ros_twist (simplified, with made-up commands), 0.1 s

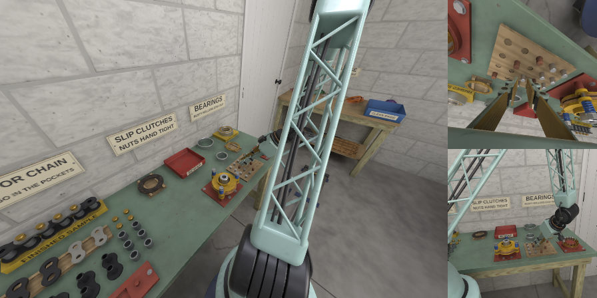R 389 -465 47, 59 25 -76, -39 92 0, 25. Base. Camera 36 144 670, 51 -61 -61, -76 -65 0

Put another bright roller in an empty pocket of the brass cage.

twist: {linear: {x: -0.001, y: 0.002, z: -0.003}, angular: {x: -0.02, y: 0.03, z: 0.00}}
gripper: {position: 0.009}
cmd_vel: {linear: {x: 0.000, y: 0.000}, angular: {z: 0.00}}
